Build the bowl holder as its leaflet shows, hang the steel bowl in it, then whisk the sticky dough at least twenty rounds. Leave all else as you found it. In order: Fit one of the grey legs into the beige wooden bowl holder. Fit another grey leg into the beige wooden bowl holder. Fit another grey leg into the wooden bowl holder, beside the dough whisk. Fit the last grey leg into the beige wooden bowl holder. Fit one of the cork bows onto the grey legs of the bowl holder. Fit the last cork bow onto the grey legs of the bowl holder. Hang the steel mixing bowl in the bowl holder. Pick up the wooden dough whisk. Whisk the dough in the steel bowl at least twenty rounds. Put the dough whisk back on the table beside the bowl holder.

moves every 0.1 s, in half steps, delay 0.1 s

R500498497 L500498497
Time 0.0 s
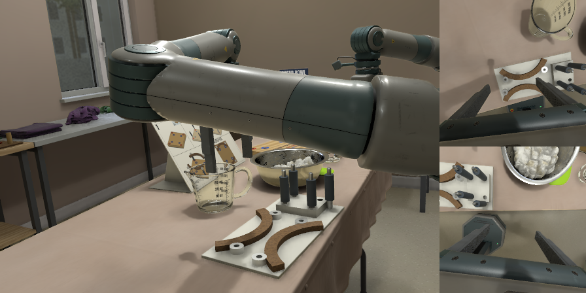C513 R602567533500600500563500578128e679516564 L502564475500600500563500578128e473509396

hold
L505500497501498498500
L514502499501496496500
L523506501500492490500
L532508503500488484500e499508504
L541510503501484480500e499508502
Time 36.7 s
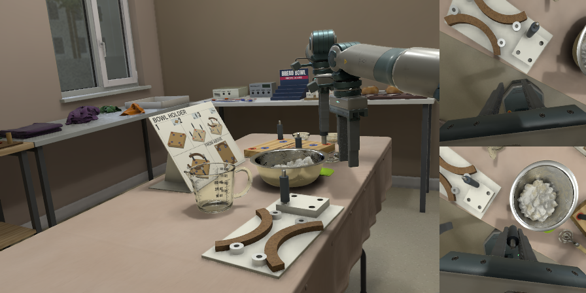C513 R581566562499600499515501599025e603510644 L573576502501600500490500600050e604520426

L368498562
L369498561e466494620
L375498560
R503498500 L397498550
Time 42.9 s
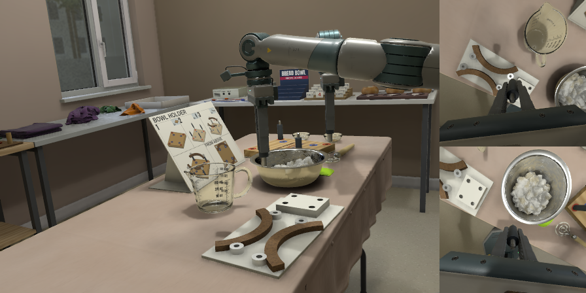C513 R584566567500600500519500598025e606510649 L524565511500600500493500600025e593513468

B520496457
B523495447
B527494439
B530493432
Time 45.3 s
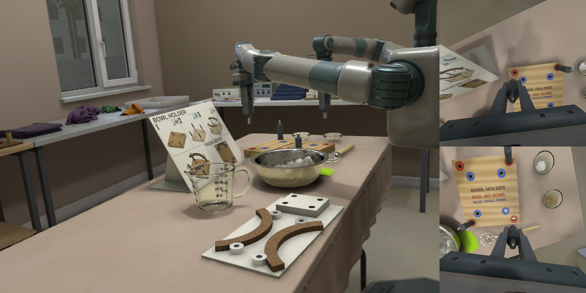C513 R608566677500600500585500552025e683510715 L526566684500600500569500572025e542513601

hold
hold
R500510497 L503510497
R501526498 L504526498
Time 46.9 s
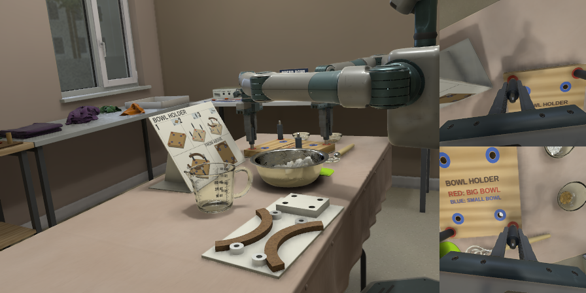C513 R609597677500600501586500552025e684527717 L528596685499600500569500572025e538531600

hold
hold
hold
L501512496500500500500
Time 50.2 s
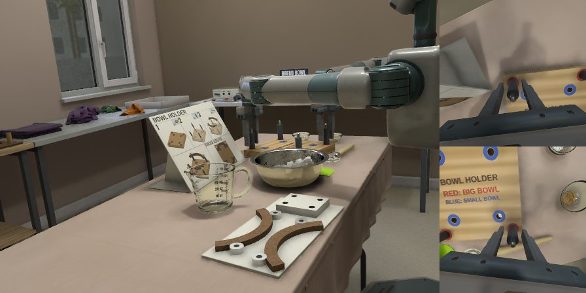C513 R609599678500600500585500552050e684528717 L528599685499600501569500572050e538532600

R501384496e497436495 L504386493500502500500
R501380496e494432492 L506382484500504500500
R501398496 L513402459500514500500
R500426497500504500500 L520436431498522499500
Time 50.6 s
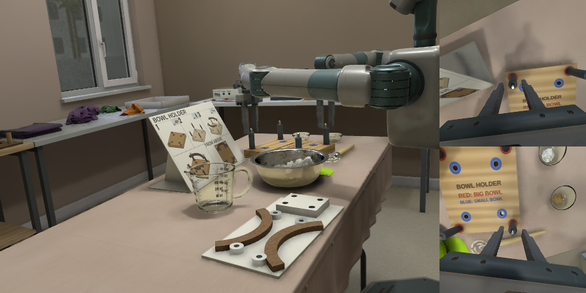C513 R609581677499600500585500552050e684518716 L528582684499600501570500571050e537522598

R500458497500524500500 L520470426498526499500e447486438
R500478497500552500500 L517492439500524497500
R500492497500588500500 L513500462498534499500
R501498498500616500500e497486497 L508502481498552499500
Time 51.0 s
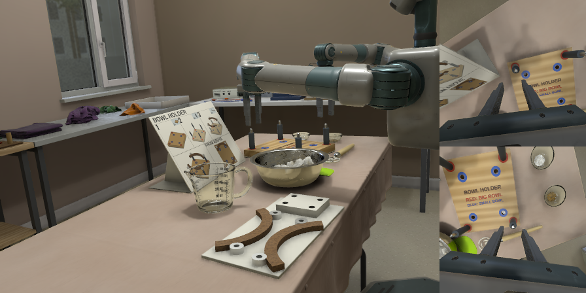C513 R609574677500600500593500537050e684515716 L531577674499600501579500561050e529520588

R501498498500634500500 L505500491500578500500
R501498498500640500500e498478496 L501500496500600500500
R500498497500642500500 L501500496500616500500
R500498497500640500500 L500498497499622502500
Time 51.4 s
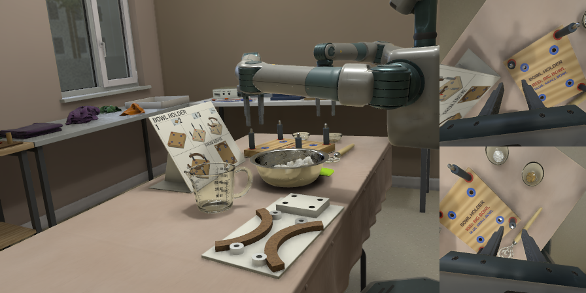C513 R609574677500600500594500466050e685511715 L532577673500600501598500522050e528521588

R500498497502624501500 L501498498499624502500
R498498499500602503500e500486497 L501498498499624502500e506500505
R487500503502568501500 L500498497500626500500
R473500511500544500500 L500498497500626500500
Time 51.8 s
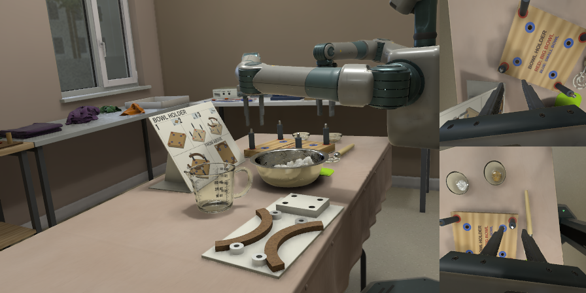C513 R609574677500600501553500415050e685509715 L532577673499600500589501455050e528521588

R444504524500532500500 L500498497500626500500
R418506536500534500500 L500498497500622500500e503502503
R401508545502538501500 L500498497500606500500
R398508545502540501500 L500498497500586500500
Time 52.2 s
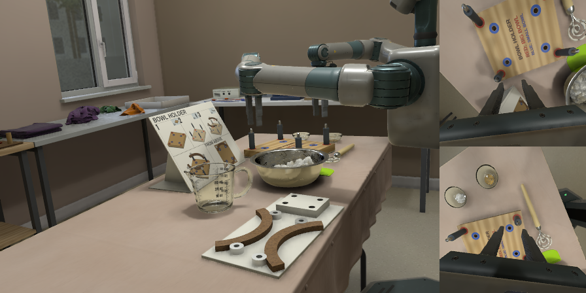C513 R600575682501600500534500406050e676509714 L532577673500600500539500408050e528522588

R414506538500532503500 L501498496502556501500
R439504527500524503500
R464502515
L501498498500502500500
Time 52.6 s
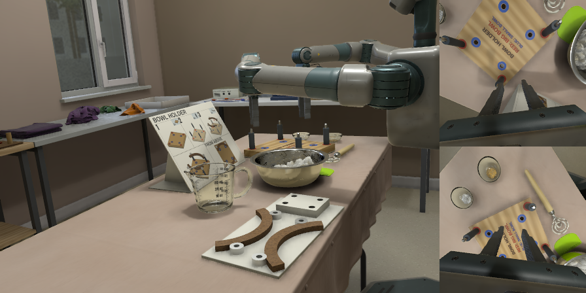C513 R587576688500600500516500401050e668510712 L532577673500600501509501400050e528522588

R494498501
L501498498
hold
hold
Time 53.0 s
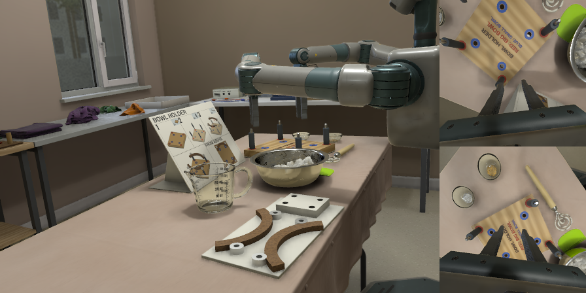C513 R585576689500600500515500401050e667510712 L532577673500600501509501400050e528522588

hold
hold
R501498496
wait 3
B499501502
B496504510
L500496497 B490508521
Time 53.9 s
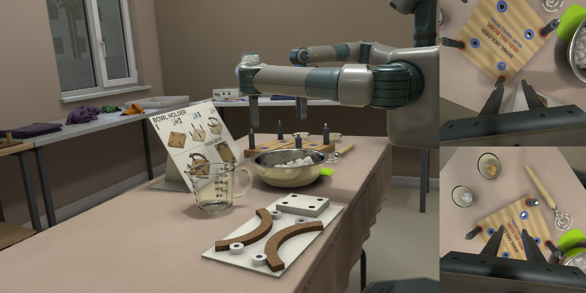C513 R584576687499600500516500401050e666510711 L531577671500600500510500400050e528522586

B484512532
B479516542
B475519552
B471522561
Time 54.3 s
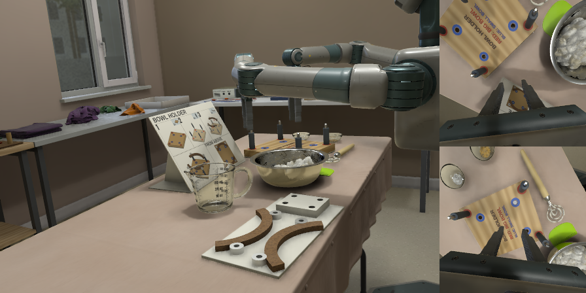C513 R571576667499600500527500404050e650510700 L520577645500600500521500402050e527521560

B467524569
B464526575
B462527579
B460528582
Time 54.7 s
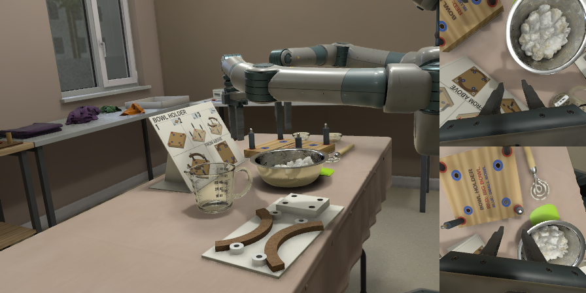C513 R554576627500600500547500412050e624510676 L508577594500600500541501409050e533521513

B459529583
B459529583
B461528581
B462527579
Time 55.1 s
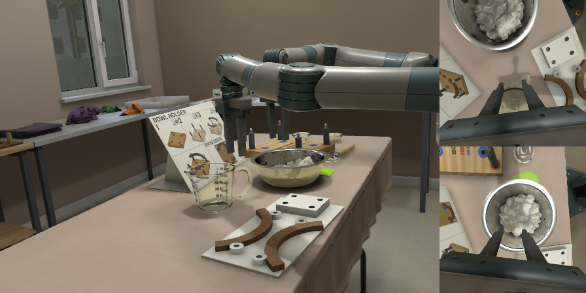C513 R545576577500600500566500425050e601510642 L508577535500600501561501421050e552522462

R502498501 B465526574
B468524567
B472521558
B476517550
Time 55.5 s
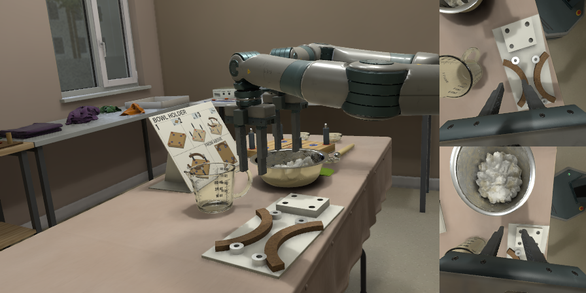C513 R547576536500600500580500440050e589510611 L519577488499600501576501435050e576522425

B481514540
B486511530
B492507518
hold
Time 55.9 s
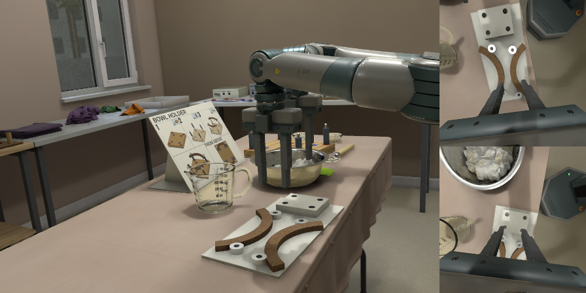C513 R550576518499600500585501447050e586510595 L527577467499600501581501442050e589522410

hold
hold
hold
hold
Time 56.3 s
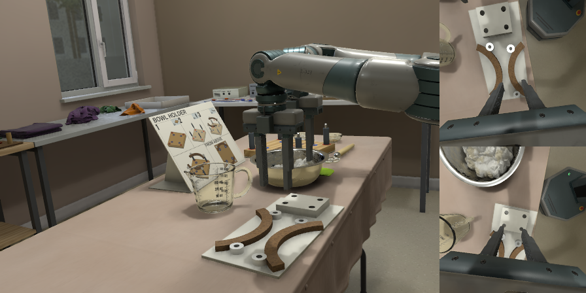C513 R550576518500600500585500447050e585510595 L527577468499600500581500442050e589522410

hold
hold
hold
L502512501
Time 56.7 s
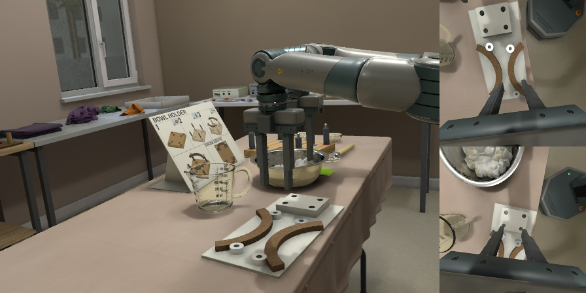C513 R550576518500600500585500447050e586510595 L527577467499600500581501442050e589522409

L502532501500500500492
L502566504500502500500
L501596506
L501618508500502500500
